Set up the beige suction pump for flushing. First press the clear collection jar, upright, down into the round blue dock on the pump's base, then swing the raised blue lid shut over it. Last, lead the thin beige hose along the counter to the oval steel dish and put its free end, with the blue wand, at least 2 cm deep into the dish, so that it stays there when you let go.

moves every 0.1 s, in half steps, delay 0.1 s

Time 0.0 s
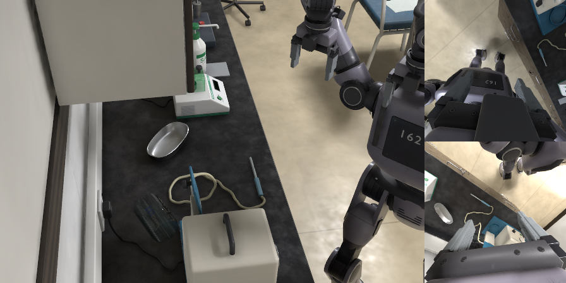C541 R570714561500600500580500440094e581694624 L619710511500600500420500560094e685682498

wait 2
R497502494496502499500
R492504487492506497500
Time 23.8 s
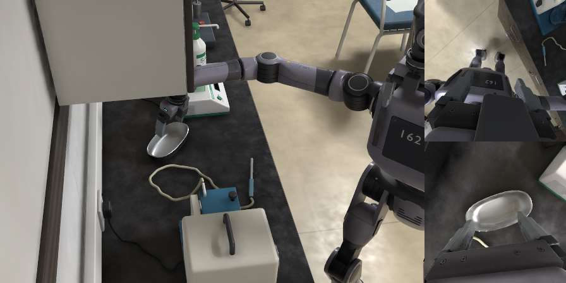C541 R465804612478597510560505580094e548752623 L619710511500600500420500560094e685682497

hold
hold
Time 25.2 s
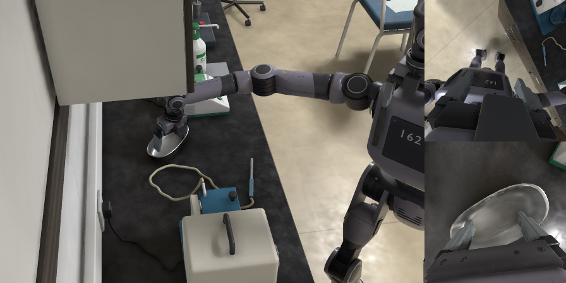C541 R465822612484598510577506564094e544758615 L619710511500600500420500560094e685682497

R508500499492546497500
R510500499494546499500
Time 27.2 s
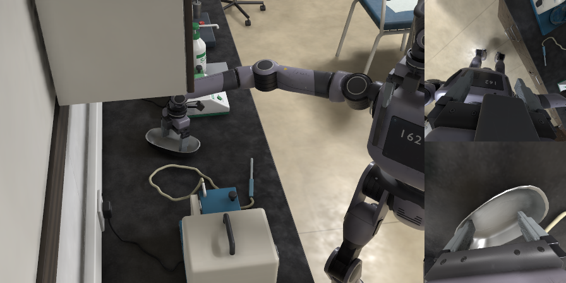C541 R469822611488599498559505420093e546757620 L619710511500600500420500560094e685682497

R500478500500500498500
R502456498500478500500
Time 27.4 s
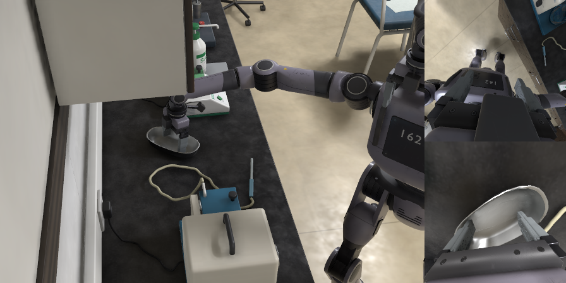C541 R469821611489599498554504416094e546757619 L619710511500600500420500560094e685682497

R507442493498464500500
R511440491498458500500
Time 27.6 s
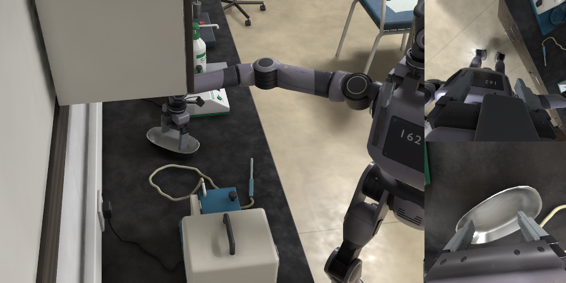C541 R469816611489599496563504422094e546755621 L619710511500600500420500560094e685682497

R513450488500460500500
R511464491500470500500
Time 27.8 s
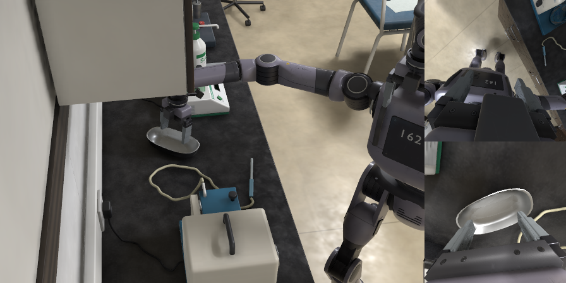C541 R470809610489599494574504433094e547753623 L619710511500600500420500560094e685682497

R507480495500484498500
hold
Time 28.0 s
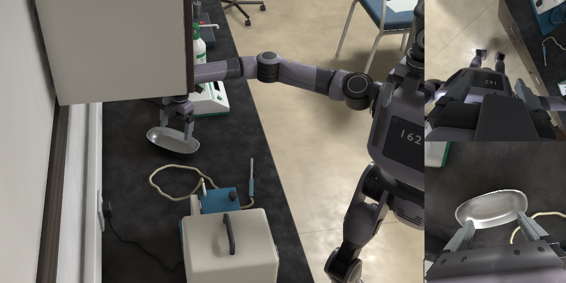C541 R472806609490599493580504441094e548752624 L619710511500600500420500560094e685682497

hold
hold
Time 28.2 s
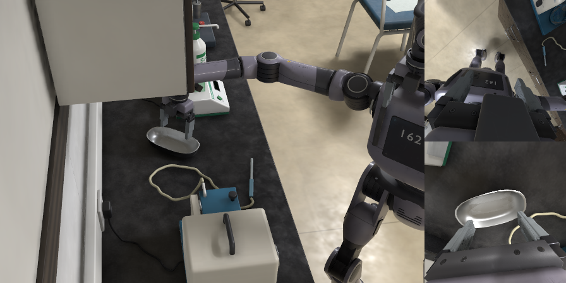C541 R472806609491599493581504442094e548752624 L619710511500600500420500560094e685682497

hold
R520502485504494499460
R542504470510490497460
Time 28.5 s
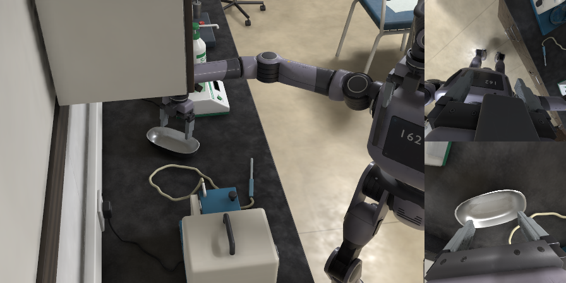C541 R472806609491599493581504441094e548752624 L619710511500600500420500560094e685682497

R563504457513486494460
R574504450515482492500
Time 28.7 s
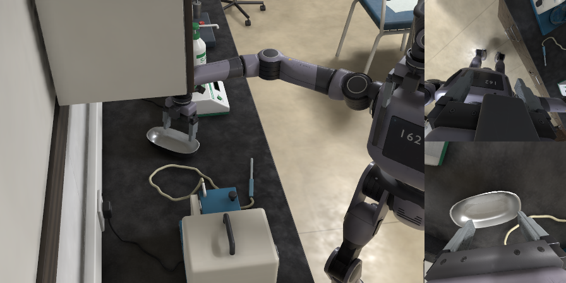C541 R476806605492600496583505445094e550750627 L619710511500600500420500560094e685682497

R582506445517480490500
R583506443517480490467
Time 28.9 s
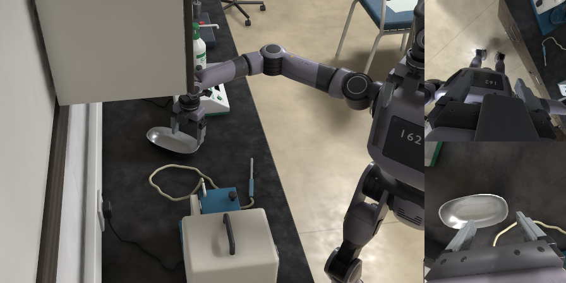C541 R484807600494600502587506451073e552748630 L619710511500600500420500560094e685682497

R583506443517482490500
R581504443517482490500
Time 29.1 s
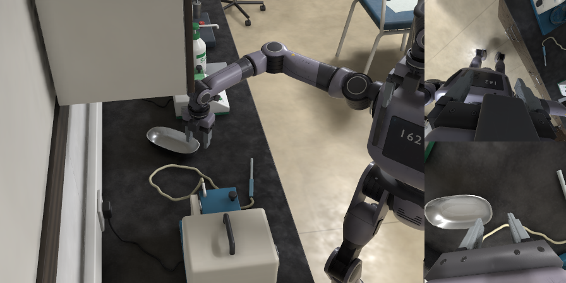C541 R493807594497600508590506458054e553747631 L619710511500600500420500560094e685682497

R581504443517480492500
R581504441517480492500
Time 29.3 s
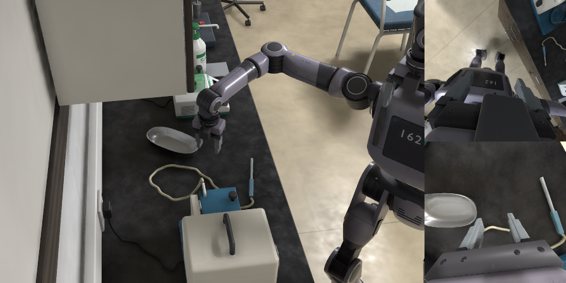C541 R502808588500599514593506464040e553748631 L619710511500600500420500560094e685682497

R581504443517482490500
R581504441517482490500
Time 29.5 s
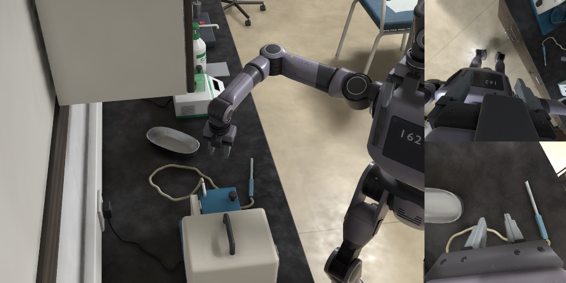C541 R511808582501598521596505472040e551749629 L619710511500600500420500560094e685682497

R579504443517480492500e474528457
R576504446517482492500e473522451
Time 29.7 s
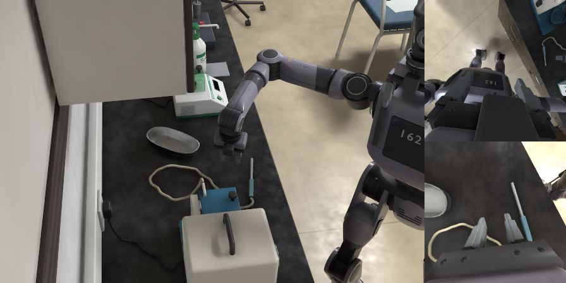C541 R519809575503596527598503479040e549752625 L619710511500600500420500560094e685682497

R559502458513486492500e480520456
R541502470509490495500
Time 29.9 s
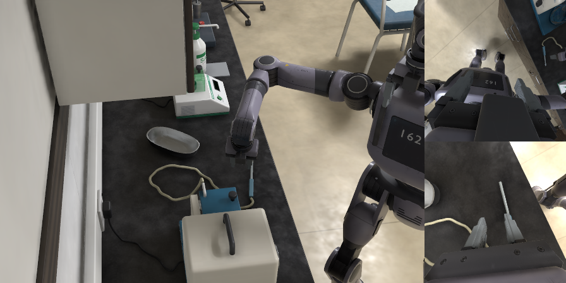C541 R528809569503594534599502486040e546755620 L619710511500600500420500560094e685682497

R522502485
hold
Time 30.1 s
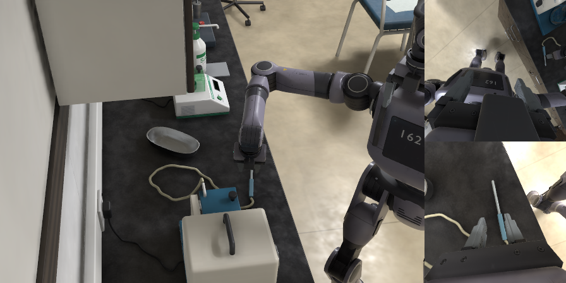C541 R532809566503593537600500490040e545757616 L619710511500600500420500560094e685682497

R500500500500500498500
hold
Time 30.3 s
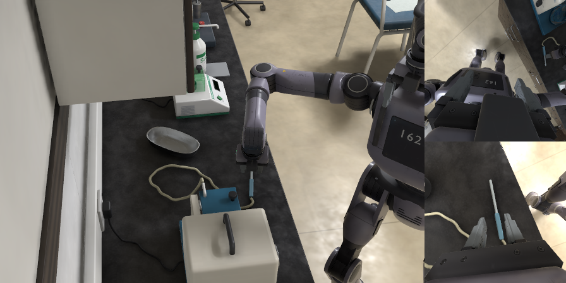C541 R533809565503592538600500491040e544757615 L619710511500600500420500560094e685682497

hold
R500500500
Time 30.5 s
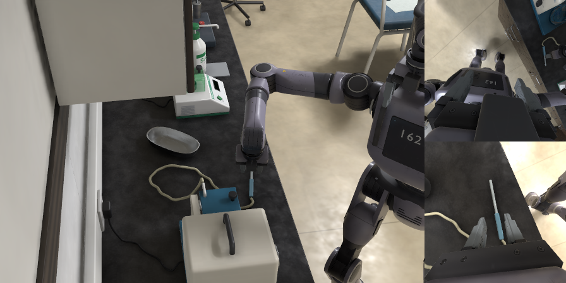C541 R533809565504592538600500491040e544757615 L619710511500600500420500560094e685682497

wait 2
R502522500500498500500
R504542499
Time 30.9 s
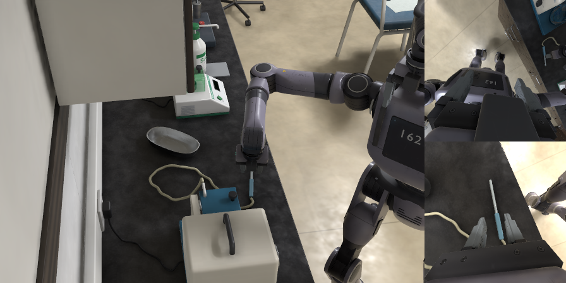C541 R533809565504592538600499491040e544757615 L619710511500600500420500560094e685682497

R504552499500498500500
R502550500
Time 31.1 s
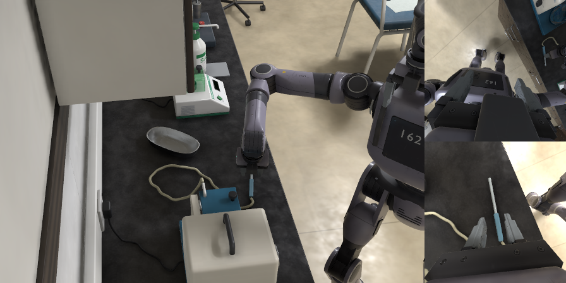C541 R534814565504592538600499492040e544758615 L619710511500600500420500560094e685682497

R502544500
R500534500
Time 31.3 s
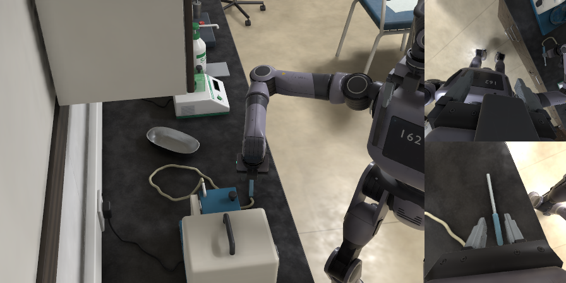C541 R534819565504592538600499492040e544759615 L619710511500600500420500560094e685682497

R500520500
hold
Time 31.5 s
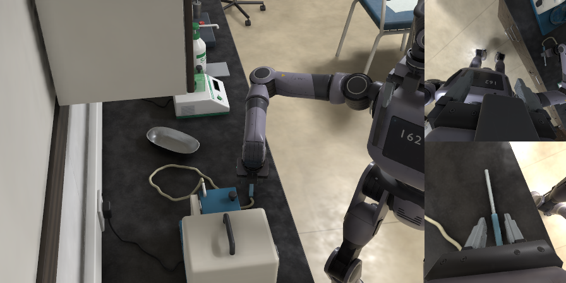C541 R534823565504592538600499492040e544760614 L619710511500600500420500560094e685682497

hold
hold
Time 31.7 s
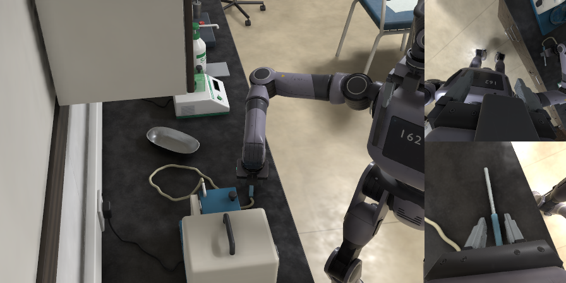C541 R534824565503593538600500492040e544761614 L619710511500600500420500560094e685682497

hold
R500500500500498500460
hold
R500500500500500500500
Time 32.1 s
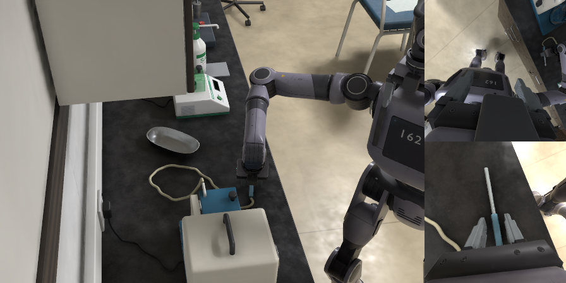C541 R534824565503593538600500493040e544761614 L619710511500600500420500560094e685682497

hold
hold
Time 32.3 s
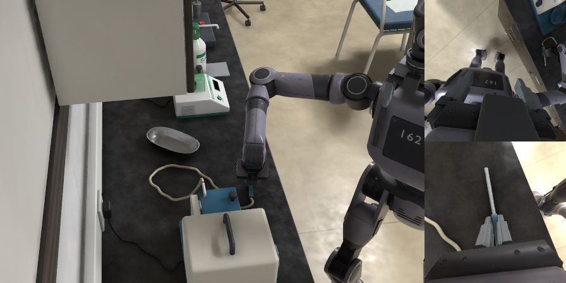C541 R534824565503593538600500493013e544761614 L619710511500600500420500560094e685682497

hold
R500484500
R500458500
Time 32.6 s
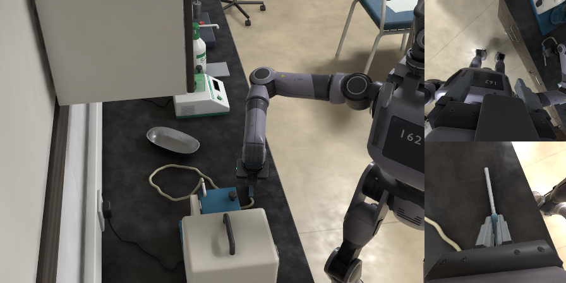C541 R534824565503593538600500492012e544761614 L619710511500600500420500560094e685682497

R489436508498494500500
R469428522498484498500
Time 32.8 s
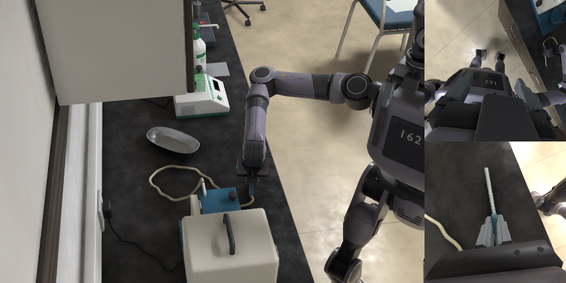C541 R534818565503593537600500493012e545758616 L619710511500600500420500560094e685682497

R445442540496472497500
R424472554493460495500
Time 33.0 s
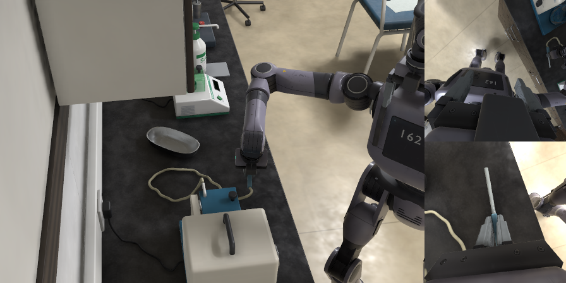C541 R531812567501593537600499498012e545757618 L619710511500600500420500560094e685682497

R413492562493452495500
R410498564494450497500
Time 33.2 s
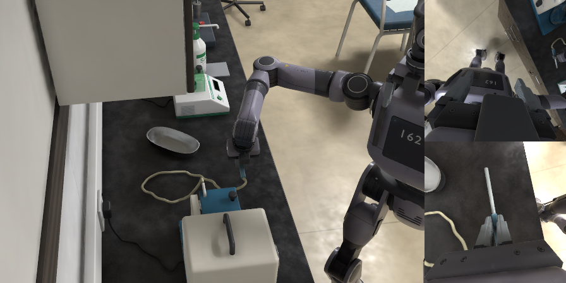C541 R523809573498594534599497512012e547754622 L619710511500600500420500560094e685682497

R410496564492450497500
R410496564492450497500
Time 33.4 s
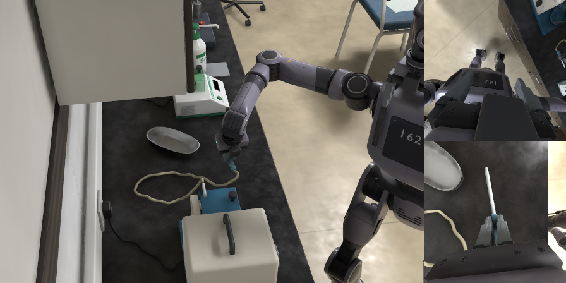C541 R513808580494595531595496531012e550751627 L619710511500600500420500560094e685682497

R410498564492450497500
R412498564492450497500
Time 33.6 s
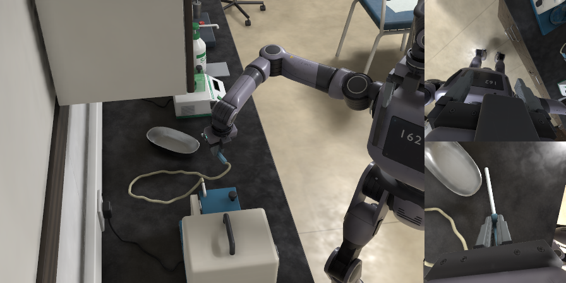C541 R504808587490596526588496548012e552749630 L619710511500600500420500560094e685682497

R412496564492450497500
R411496562494450497500
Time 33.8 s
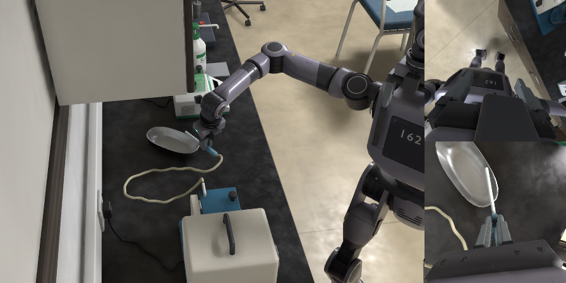C541 R494808594487597521577497563012e553747632 L619710511500600500420500560094e685682497

R422498555494456497500
R441500542496466499500
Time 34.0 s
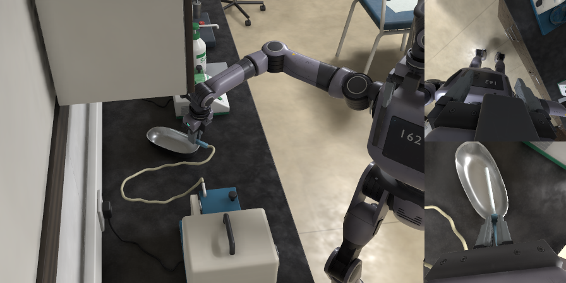C541 R485807601485598516565498576012e553747632 L619710511500600500420500560094e685682497

R463500525496478501500
R485500508498490500500
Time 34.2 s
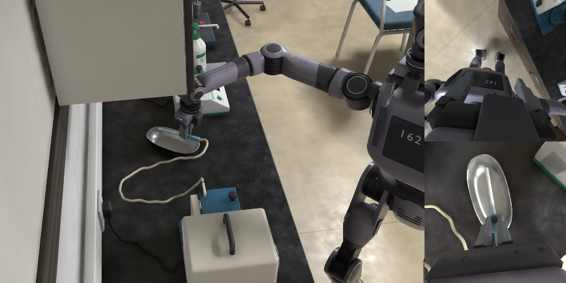C541 R478807606484598512554499584013e552749630 L619710511500600500420500560094e685682497

hold
R500500498
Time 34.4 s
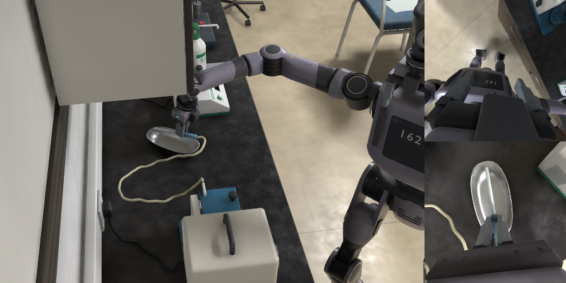C541 R476807607483598510550500586013e552749629 L619710511500600500420500560094e685682497

hold
hold
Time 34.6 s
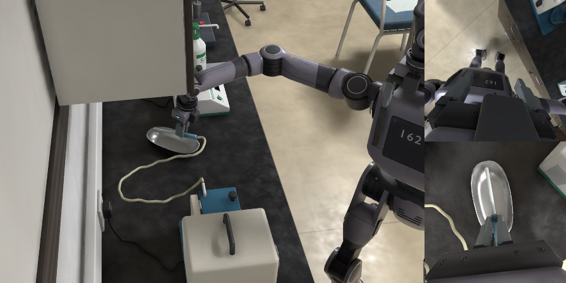C541 R476807607483598510550500587013e552749629 L619710511500600500420500560094e685682497

hold
R500520498
